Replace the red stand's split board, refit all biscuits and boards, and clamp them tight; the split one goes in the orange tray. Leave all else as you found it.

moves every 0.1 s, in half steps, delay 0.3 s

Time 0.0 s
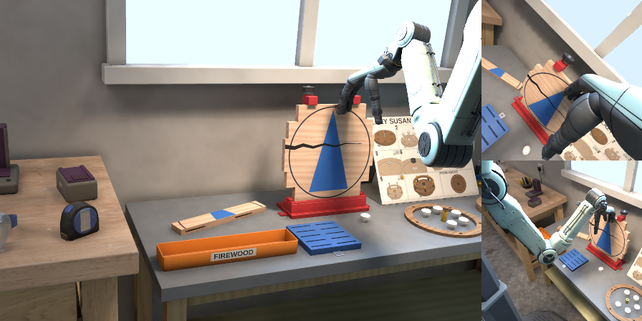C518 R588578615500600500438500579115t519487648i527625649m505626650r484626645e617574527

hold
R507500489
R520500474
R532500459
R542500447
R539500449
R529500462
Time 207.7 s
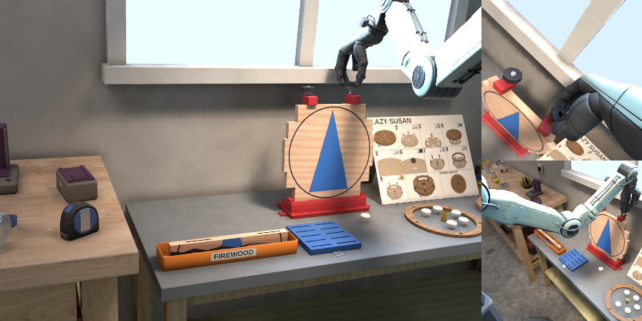C518 R587560650503600491447510584035t520528649i530583650m508582650r487552567e618541558

hold
Rt501514497m500495498
Rt501515497i499492499
Ri499492498
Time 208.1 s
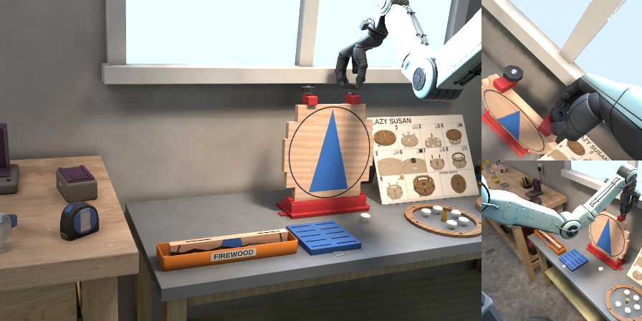C518 R587562650503600491447509584035t520528649i530583650m508582650r487552567e618542557

R501502496498500499500t500507499i500497499m500498499
R505502491t500499500i500500499m500501500
R516502496i499500500
R534502504t500498500i499499500m500499500
R546498501t500498500i500498500m500500499
R552496489t500497500i500497499m500502500
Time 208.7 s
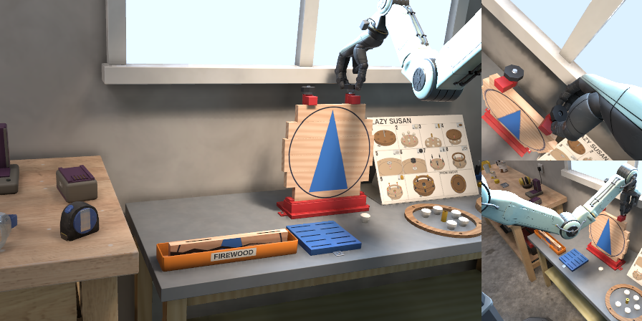C518 R588562649504599490447510584037t520529649i531586650m508584650r487552567e618542557

R547496470t500494500i499497499m500507500r500499502
R532494451t500493500i499497499m500509501r500498506
R507494444i500497499r500499506
R483494447i502497499r500499507
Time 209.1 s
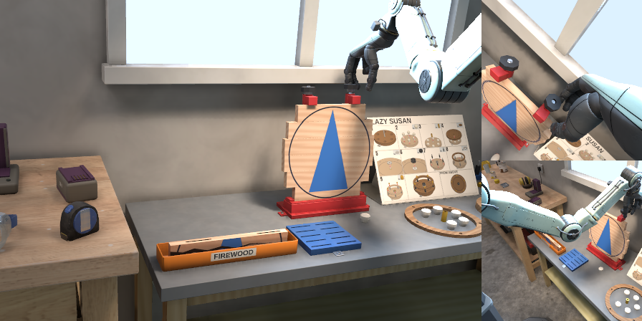C518 R595562649504599491447510584044t520526648i531594651m508584649r487552567e622543557

R463498455t500499500i502500499r500499506
R452504467i503504500r500498505
R447506482i503506501
R447510490496496499500
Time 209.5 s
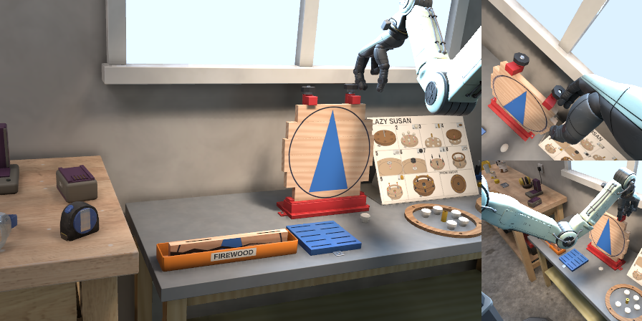C518 R599560638503600491448509585051t520520648i529587649m508592650r487550576e624549551

R448514507i500501501m502512503
R452516527m502515503
R472518544m501518504
R498516554m500518504
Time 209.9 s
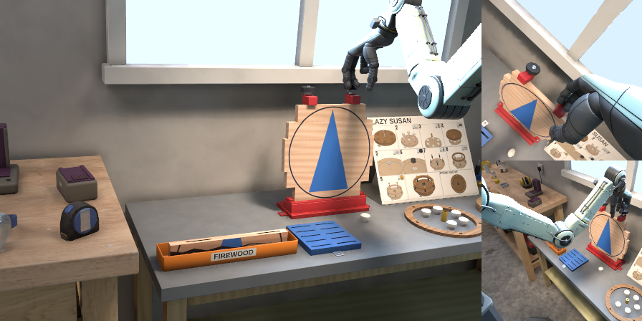C518 R591559634503600492448509585049t520520648i532593650m507582647r487548579e619551548

R523506547
R539500531m499501500
R540498520m499494499
R535498521m499492499
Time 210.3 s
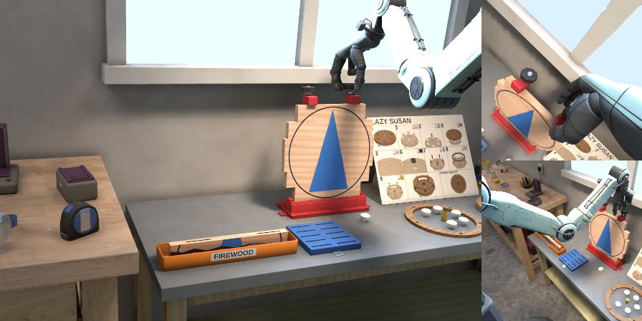C518 R584562643504599490447511584058t520520649i531593650m509600651r487548579e616547553

R540500514i498495499
R548500500i498493499
R543496475i498491499
R530494457i499490499
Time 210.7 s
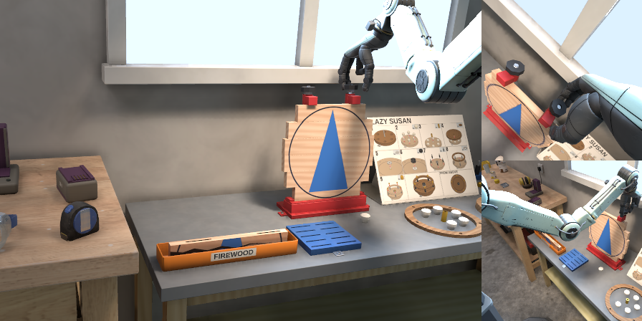C518 R592562648504599490446510584058t520519648i532598650m508595650r487548579e620543556

R503494449i500489499
R480496450
R461500457
R454504467i502503501
